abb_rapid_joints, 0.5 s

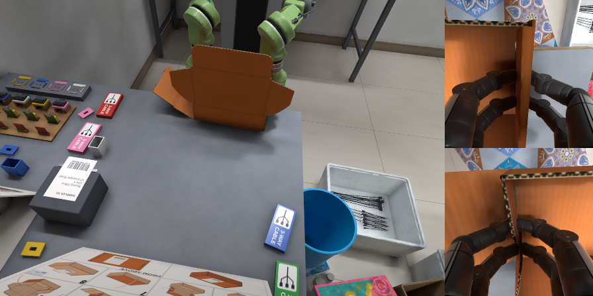R joints -12 -11 59 56 41 -123 -32, 515 -109 38, 10 -1 -100, 6 100 0, 0, tips 18 -9 144, 18 3 143, -18 7 145, -18 -5 144. L joints -14 0 50 54 128 132 51, 525 107 38, 1 7 -100, 5 100 7, 4, tips 19 12 144, 18 -8 143, -18 -8 143, -18 12 144. Torso joints 708. Base. Camera 1183 46 634, -61 -7 -79, -16 99 3
T_ROB_R: MoveAbsJ [-12.4,-11.0,59.4,56.0,41.1,-123.0,-31.8], vmax, fine, tool0;
T_ROB_R: g_MoveTo 0.0;
T_ROB_R: Set_thumb [18.0,-9.1,144.0];
T_ROB_R: Set_index [18.4,2.7,142.7];
T_ROB_R: Set_middle [-18.4,6.9,145.0];
T_ROB_R: Set_ring [-18.4,-5.0,144.2];
T_ROB_L: MoveAbsJ [-13.6,-0.1,50.5,53.8,127.7,132.0,51.4], vmax, fine, tool0;
T_ROB_L: g_MoveTo 4.3;
T_ROB_L: Set_thumb [18.6,12.3,144.1];
T_ROB_L: Set_index [18.4,-8.0,142.8];
T_ROB_L: Set_middle [-18.4,-7.9,142.8];
T_ROB_L: Set_ring [-18.4,12.0,144.1];
Set_torso [708.1];
Set_base [0.0,0.0,0.0];

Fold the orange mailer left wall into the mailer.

T_ROB_R: MoveAbsJ [-12.3,-10.4,58.0,55.5,40.4,-121.7,-32.6], vmax, fine, tool0;
T_ROB_R: Set_thumb [18.3,19.8,125.0];
T_ROB_R: Set_index [18.4,-36.0,111.5];
T_ROB_R: Set_middle [-18.4,-36.4,109.6];
T_ROB_R: Set_ring [-18.4,36.4,110.8];
T_ROB_L: MoveAbsJ [-18.1,2.7,48.3,49.8,119.7,131.1,54.9], vmax, fine, tool0;
T_ROB_L: g_MoveTo 0.0;
T_ROB_L: Set_thumb [18.6,9.4,142.7];
T_ROB_L: Set_index [18.4,-1.1,139.8];
T_ROB_L: Set_middle [-18.4,0.7,138.2];
T_ROB_L: Set_ring [-18.4,2.7,140.3];
Set_torso [707.2];
